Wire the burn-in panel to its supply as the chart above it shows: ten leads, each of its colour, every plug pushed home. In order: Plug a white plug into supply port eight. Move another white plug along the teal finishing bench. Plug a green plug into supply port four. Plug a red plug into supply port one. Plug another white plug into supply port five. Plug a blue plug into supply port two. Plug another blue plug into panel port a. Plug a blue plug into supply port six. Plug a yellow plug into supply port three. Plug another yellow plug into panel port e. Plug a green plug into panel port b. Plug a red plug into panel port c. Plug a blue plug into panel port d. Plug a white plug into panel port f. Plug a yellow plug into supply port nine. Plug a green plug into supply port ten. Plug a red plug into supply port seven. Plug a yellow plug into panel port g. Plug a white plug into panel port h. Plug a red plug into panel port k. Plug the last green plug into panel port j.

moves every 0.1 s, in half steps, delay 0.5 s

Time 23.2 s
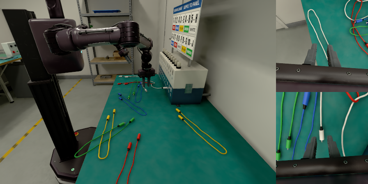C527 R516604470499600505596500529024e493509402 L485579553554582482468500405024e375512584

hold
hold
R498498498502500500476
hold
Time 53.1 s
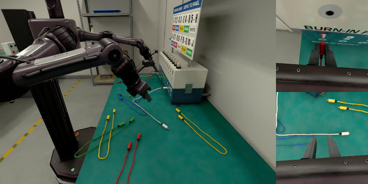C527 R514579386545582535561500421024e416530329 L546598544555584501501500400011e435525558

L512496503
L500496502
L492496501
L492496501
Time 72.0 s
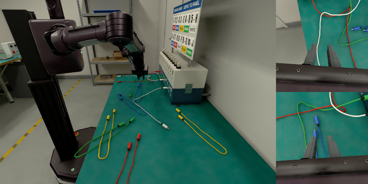C527 R508592486507582556599500487024e487504376 L490579547554583485472500404024e385515584

R500504500500498500500
hold
hold
hold
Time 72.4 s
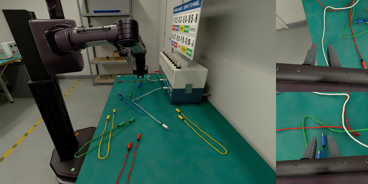C527 R507599503500582557600500501024e492509396 L485579554555582482468500405024e374516584

hold
R499500494 L500498496
L501500494
R499498494
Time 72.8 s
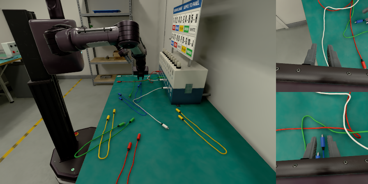C527 R507599503499582557600500502024e492509397 L485579553555582482469500405024e374516584

hold
R500498498
hold
R500504498
R498516498
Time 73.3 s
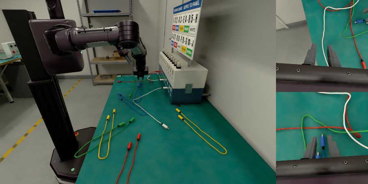C527 R507600503499582557600500502024e492509396 L485579553555582482469500405024e375516584

R498528498500502500500e503512510
R498532498e502514516
R500530500
R498528498
R498518498
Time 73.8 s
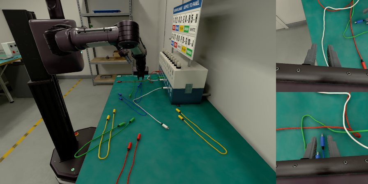C527 R507600503499582557600500502024e492509396 L485579553555582482469500405024e375516584

R498510496
hold
R500498498
R500498498500500500476
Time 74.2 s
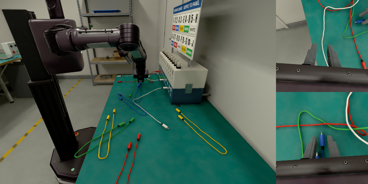C527 R507607503500582557600500501024e493513398 L485579553555582482469500405024e375516584

hold
hold
hold
hold
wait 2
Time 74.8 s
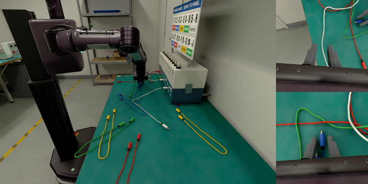C527 R507610503500582557600500501024e493514399 L485579553555582482469500405024e375515584

hold
R500476498
R500454500502502500500
R506434503500510502500
